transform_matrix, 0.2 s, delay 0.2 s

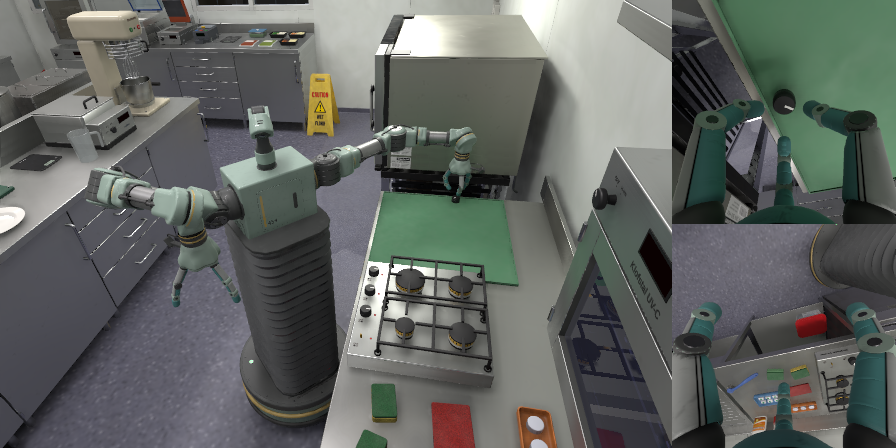R 416 -345 352, 0 0 -100, 0 100 0, 142, tips 0 -82 147, 71 41 147, -71 41 147. L 157 801 73, 0 -1 -100, 83 -56 0, 51, tips 0 33 146, 29 -17 146, -30 -17 147. Base. Camera 1221 -453 1080, -69 41 -60, 54 84 -5
right matrix: -1.000 0.001 0.000 0.416 0.001 1.000 0.000 -0.345 0.000 0.000 -1.000 0.352; gripper: 0.142; thumb: 0.000 -0.082 0.147; index: 0.071 0.041 0.147; middle: -0.071 0.041 0.147
left matrix: 0.563 0.826 0.002 0.157 0.826 -0.563 -0.005 0.801 -0.003 0.004 -1.000 0.073; gripper: 0.051; thumb: 0.000 0.033 0.146; index: 0.029 -0.017 0.146; middle: -0.030 -0.017 0.147
base: 0.000 0.000 0.000

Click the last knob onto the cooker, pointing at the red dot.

right matrix: -1.000 0.001 -0.001 0.416 0.001 1.000 0.002 -0.345 0.001 0.002 -1.000 0.352
left matrix: 0.562 0.827 0.001 0.157 0.827 -0.562 -0.006 0.800 -0.004 0.004 -1.000 0.066; gripper: 0.052; middle: -0.030 -0.017 0.146
